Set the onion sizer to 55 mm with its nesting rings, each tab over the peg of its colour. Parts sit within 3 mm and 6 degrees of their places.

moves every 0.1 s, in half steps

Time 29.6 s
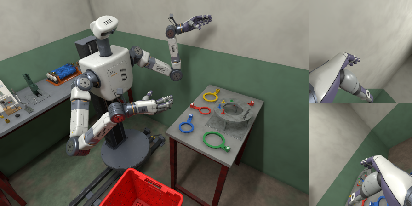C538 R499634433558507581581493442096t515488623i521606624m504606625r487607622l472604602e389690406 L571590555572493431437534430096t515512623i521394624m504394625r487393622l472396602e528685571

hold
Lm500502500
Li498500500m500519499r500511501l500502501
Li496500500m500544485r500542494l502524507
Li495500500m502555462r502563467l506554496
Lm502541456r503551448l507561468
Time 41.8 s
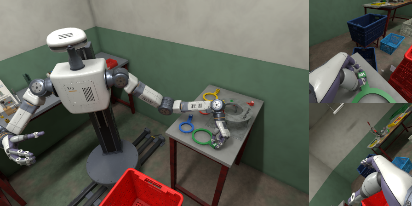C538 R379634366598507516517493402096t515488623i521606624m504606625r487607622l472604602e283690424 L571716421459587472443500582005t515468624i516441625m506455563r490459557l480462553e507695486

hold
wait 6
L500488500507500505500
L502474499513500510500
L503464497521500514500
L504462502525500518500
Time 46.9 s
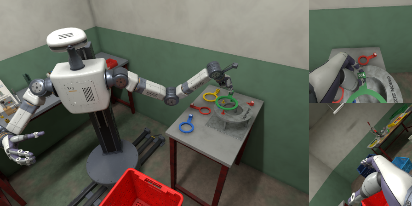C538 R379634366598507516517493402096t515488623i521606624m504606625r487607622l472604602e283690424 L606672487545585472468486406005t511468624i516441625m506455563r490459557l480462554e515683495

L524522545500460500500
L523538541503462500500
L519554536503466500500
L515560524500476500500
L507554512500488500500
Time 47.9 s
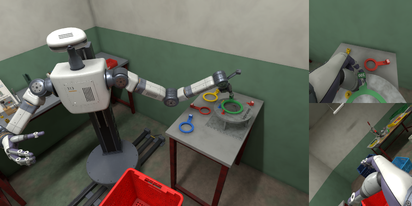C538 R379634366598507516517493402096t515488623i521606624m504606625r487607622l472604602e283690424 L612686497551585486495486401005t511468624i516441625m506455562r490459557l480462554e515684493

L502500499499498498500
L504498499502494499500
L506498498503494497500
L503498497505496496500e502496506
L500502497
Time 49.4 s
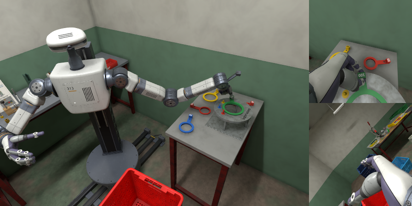C538 R379634366598507516517493402096t515488623i521606624m504606625r487607622l472604602e283690424 L613690497552584485498484401005t512468624i516441625m506455562r490459557l480462554e515684493

hold
hold
Lt505479493i503520492l500500501
Lt502493498i501507498l500500501
Lt500501500i500499500l501500500
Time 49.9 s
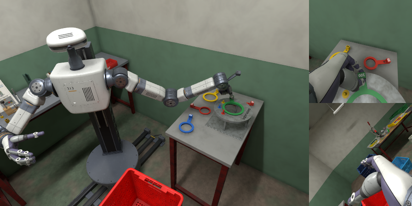C538 R379634366598507516517493402096t515488623i521606624m504606625r487607622l472604602e283690424 L612690497552584485498483401006t512469624i517441625m506455562r490458557l479462554e514684493

Lt500503500i499497500l501500500
Lt500505500i499495500
Lt501516500i499483499m500501505r500501504l500500503
Lt503521500i500480499m500501504
Lt503514500i500486500m500501509r500501507
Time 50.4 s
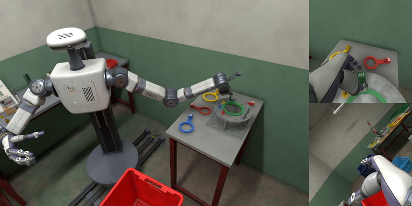C538 R379634366598507516517493402096t515488623i521606624m504606625r487607622l472604602e283690424 L613691497552584485498483401032t514486624i516422625m506456567r491459560l479462557e514684493

Lt502504500i500496500m500500506l500500502
Lm500500506r500500504
L500494500t500498500
L500466503500506497500r499500502l500499501
L499438508502516493500m500500501
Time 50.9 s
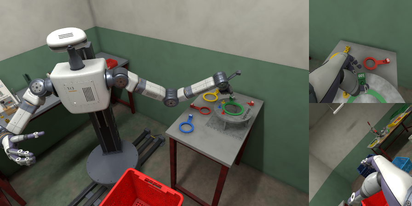C538 R379634366598507516517493402096t515488623i521606624m504606625r487607622l472604602e283690424 L613687497552584484496483401033t515486624i515421625m506457574r490460565l479462559e515684493

L506428513504526492500l500499501
L513444515504530492500
L520464515504530492500
L519480510504524492500
L512492506501514494500
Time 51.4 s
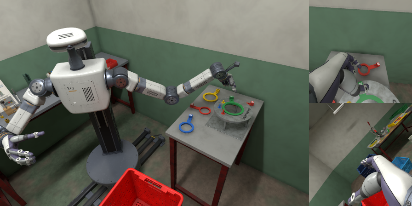C538 R379634366598507516517493402096t515488623i521606624m504606625r487607622l472604602e283690424 L616676500553581474473487405033t515486624i515421625m506457574r490460566l479461559e515682497

L505496503500506497500
hold
L500500500
hold
B502498505
B507493518
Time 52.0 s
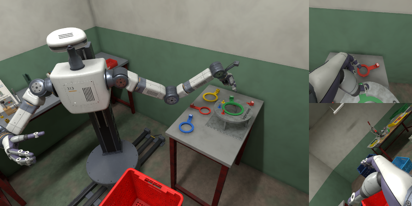C538 R380634366598507517518493402096t515488623i521606624m504606625r487607622l472604602e283690424 L616676502553581474472487405033t515486624i515421625m506457574r490460566l479461559e515682498

B514486537
B519480553
B522476561
B522474562
B518476556
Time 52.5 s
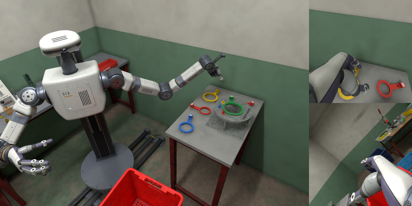C538 R397634355593507536536493407096t515488623i521606624m504606625r487607622l472604602e289690396 L602676534557581485491487401033t515486624i515421625m506457574r490460566l479461559e505682510

B512482542
B506490523
hold
hold
hold
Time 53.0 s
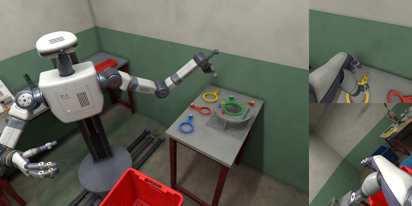C538 R402634353591507541542493409096t515488623i521606624m504606625r487607622l472604602e293690384 L596676544558581488497487401033t515486624i515421625m506457574r490460566l479461559e499682516

hold
hold
L501506504502510496500
L503514510503522495500
L508528516504532492500
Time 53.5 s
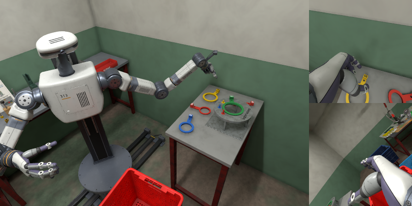C538 R402634353591507541542493409096t515488623i521606624m504606625r487607622l472604602e293690384 L596678545559579484488489401033t515486624i515421625m506457574r490460566l479461559e498684516

L509532521504536489500
L511540522503538487500
L512540524503538487500
L513544525501538489500
L514546527501536489500
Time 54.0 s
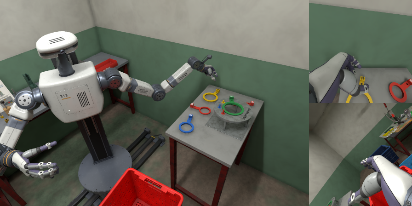C538 R402634353591507541542493409096t515488623i521606624m504606625r487607622l472604602e293690384 L599687550558574466456493410033t515486624i515421625m506457574r490460566l479461559e492690519

L514550527500536487500
L516552526500538487500
L517554525500538487500
L518554522500534487500
L517556517500528490500
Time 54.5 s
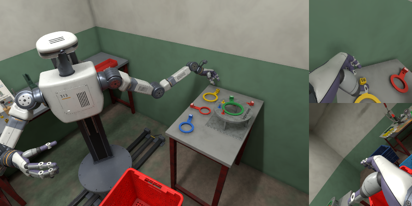C538 R402634353591507541542493409096t515488623i521606624m504606625r487607622l472604602e293690384 L603700555552568449431499428033t515486624i515421625m506457574r490460566l479461559e490689524

L515554509499520493500
L510536502499512496500
hold
hold
hold
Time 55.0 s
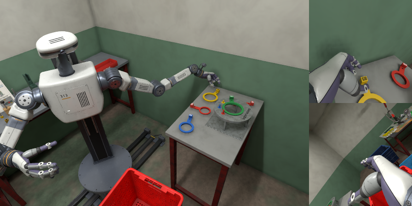C538 R402634353591507541542493409096t515488623i521606624m504606625r487607622l472604602e293690384 L605706556550567445426500433033t515486624i515421625m506457574r490460566l479461559e491686526

L508524494t500495500i499505500
L514544489
L516554485501502502500i500505500
L513542487t500496500i500504500
L506524492500500500500i500504500
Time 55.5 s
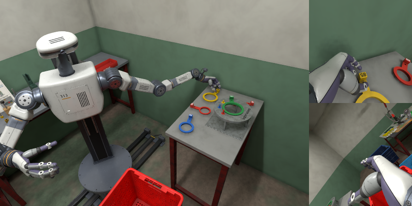C538 R402634353591507541542493409096t515488623i521606624m504606625r487607622l472604602e293690384 L607715553549567445425500434024t515480624i515427625m507457574r490460566l479461559e493685525

Lt500497500i500504500
Lt500496500i500504500
Li500504500
Lt500496500i500504500
Lt500496500i500504500
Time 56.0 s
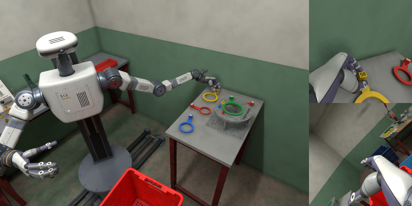C538 R402634353591507541542493409096t515488623i521606624m504606625r487607622l472604602e293690384 L607715553550567445425500433016t515475624i515433625m507457574r490460566l479461559e493685524

Lt500496500i500504500
Lt500496500i500504500
Lt500496500i500504500
Lt500496500i501505500
Lt500496500i501505500
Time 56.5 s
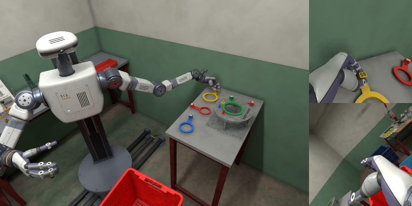C538 R402634353591507541542493409096t515488623i521606624m504606625r487607622l472604602e293690384 L607715553550567445425500433008t515470624i516438626m507457574r490460566l479461559e493685524

Lt500496500i501505500
Lt500497499i500504499
Lt501486496i502514495m500500498r500500498l500500498
Lt502476491i504523490m500500497r500500497l501500497
Lt503472489i505526488m500500497
L500500500t503472488i505527487m500500497r500500497l501499497
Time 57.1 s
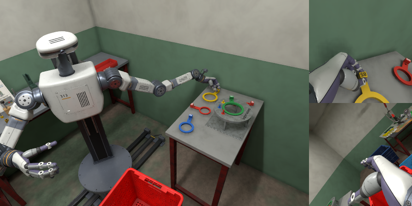C538 R402634353591507541542493409096t515488623i521606624m504606625r487607622l472604602e293690384 L607716553550567445426500433004t516468624i516441625m507456571r490460563l479461557e493685524

Lm500500497r500500497
Lt503473489i505527488m500500497l500500498
Lm500500497r500499497l500500498
hold
Li505527487m500500497r500499497l500499498
hold
Lm500500498r500499498l502502501
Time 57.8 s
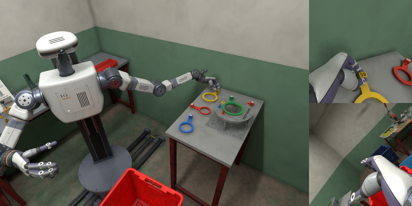C538 R402634353591507541542493409096t515488623i521606624m504606625r487607622l472604602e293690384 L607716553550567445426500433004t515468624i516441625m507456565r490459558l479460553e493685524

hold
Lr500500499
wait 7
L500488500495500507500
L503474500489500512500
L502462499484500518500
L500460497482500520500
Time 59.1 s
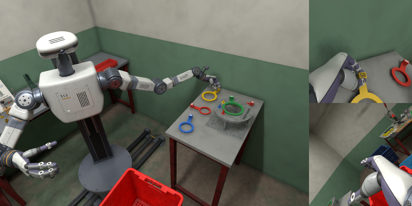C538 R402634353591507541542493409096t515488623i521606624m504606625r487607622l472604602e293690384 L608712553545567441426491434004t512468624i516441625m507456565r490459557l480462554e495681526

L497454487485500517500
L495452478490500510500
L496466483
L498484491
hold
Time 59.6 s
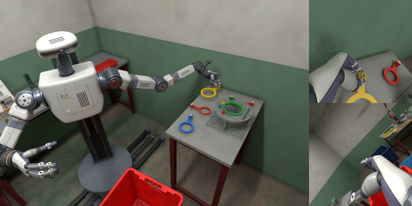C538 R402634353591507541542493409096t515488623i521606624m504606625r487607622l472604602e293690384 L607703550540566436427481434004t509468624i516442625m507456565r490459557l480462554e496678526

hold
hold
L498468494498490501500
L496438488498480501500
L491422476498470501500
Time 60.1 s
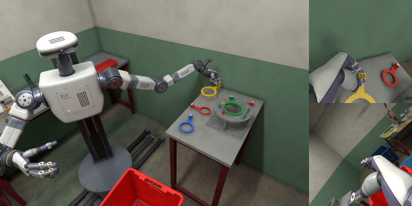C538 R402634354591507541542493409096t515488623i521606624m504606625r487607622l472604602e293690384 L607698549544565438431480430004t509468623i516442625m507456565r490459557l480462554e496680525

L488430466498464501500
L489440458498462501500e486534480
L489450455498460501500
L488458450498460501500
L487464449497460500500
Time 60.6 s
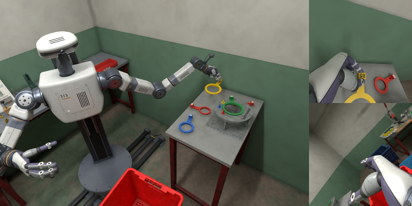C538 R402634353591507541542493409096t515488623i521606624m504606625r487607622l472604602e293690384 L604684540561566455457480412004t509468623i516442625m507456565r490459557l480462554e493688520

L487470446497462500500
L488474448497462500500
L487478446497460500500
L487482446497460500500
L487486443497460500500
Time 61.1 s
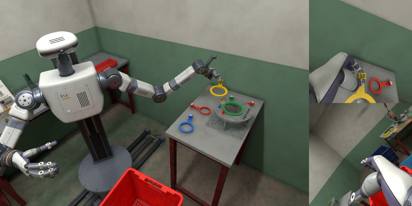C538 R402634353591507541542493409096t515488623i521606624m504606625r487607622l472604602e293690384 L601678527573564477488478403004t509468623i516442625m507456565r490459557l480462554e495690512

L487488443498462501500e518488472
L489490442497460500500e520484471
L489492442497460500500
L489496442497460500500
L489498442498462501500
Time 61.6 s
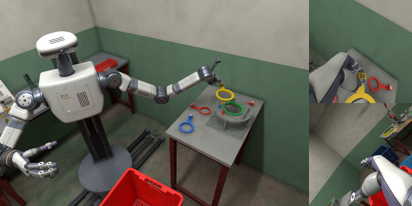C538 R402634353591507541542493409096t515488623i521606624m504606625r487607622l472604602e293690384 L599675514577564502521477405004t509468623i516442625m507456565r490459557l480462554e500686504

L489502442499462498500
L489504442499460498500
L488512440499460498500
L489514442497462500500e517476419
L490522444497464500500e509480410
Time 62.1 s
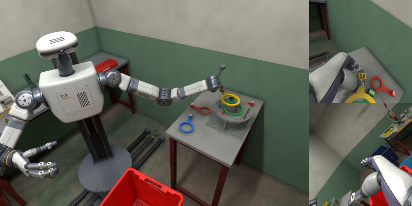C538 R402634353591507541542493409096t515488623i521606624m504606625r487607622l472604602e293690384 L596677501573563527551476417004t509467623i516442625m507456565r490459557l480462554e505680489

L492526449499468498500e503482412
L494532461500476500500e498488432
L494534474500484500500e492498449
L497526487e494502471
L499512496499498498500
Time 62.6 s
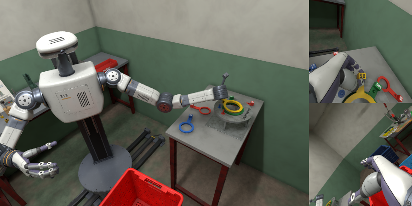C538 R402634353591507541542493409096t515488623i521606624m504606625r487607622l472604602e293690384 L594684493567563540565476428004t508468623i516442625m507456565r490459557l480462554e505678474

hold
hold
hold
L500498500499498498500
L501496502499494498500
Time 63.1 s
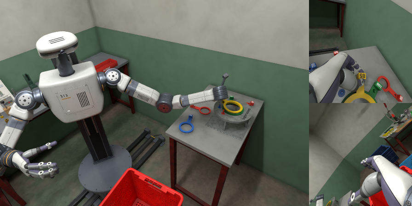C538 R402634353591507541542493409096t515488623i521606624m504606625r487607622l472604602e293690384 L594685493567563540566475429004t508467623i516442625m507456565r490459557l480462554e505678474

L501496502499494498500e503490485
L500498500501496502500e500492482
L500504497e499496486
L500508497e497500487
L502512499e491504486
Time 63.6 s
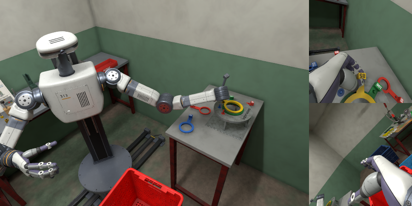C538 R402634353591507541542493409096t515488623i521606624m504606625r487607622l472604602e293690384 L594685493565563542568476430004t508467623i516442625m507456565r490459557l480462554e505676470

L500512500497500497500e493508488
L498510501495500497500e492508491
L497510503493500495500e492512491
L498510501495500497500e491510489
L498510501495500497500e494508489
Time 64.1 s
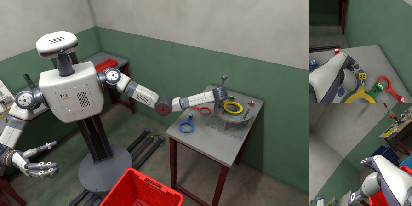C538 R402634353591507541542493409096t515488623i521606624m504606625r487607622l472604602e293690384 L594688493567563540567472431004t508467623i516442625m507456565r490459557l480462554e503679468

L498508501e495504491
hold
hold
hold
hold
Lt507479493i504520491l500500501
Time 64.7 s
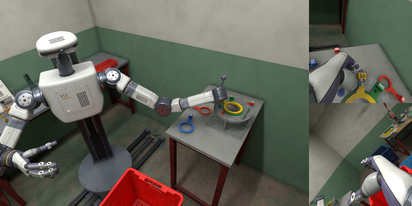C538 R402634353591507541542493409096t515488623i521606624m504606625r487607622l472604602e293690385 L594689494567563539567471431004t509468624i516442625m507456565r490459557l480462554e503679467

Lt502493498i501507498
Lt500501500i499499500l501500500
Lt498503500i496497500l501500500
Lt500505500i499495500
Lt503516500i498482500m500499503r500500503l500500503
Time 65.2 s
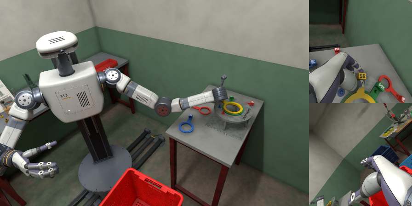C538 R402634353591507541542493409096t515488623i521606624m504606625r487607622l472604602e293690385 L594689494568563539567471432009t508471624i516439625m507456565r490459557l479462554e503679467

Lt505515500i498482500m500500504r500501504
Lt505510500i499488500m500500506
Lt503502500m499500506r500501505l500500502
Lm499500505
L500500500500502500500t501499501m500500503r500499503
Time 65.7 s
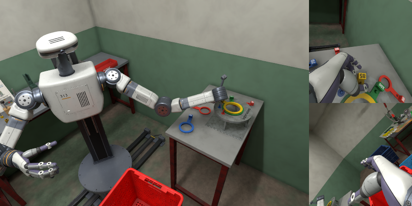C538 R402634353591507541542493409096t515488623i521606624m504606625r487607622l472604602e293690385 L594689494568563539567471432031t514484624i515422625m506456573r490460564l479462558e503679467

L496492498500512500500r500500502l500499501e488518492
L489484499501524502500t501500500e476534486
L483482501503534503500l500499501e468548493
L481486502505540503500
L481492502504542502500l500500501
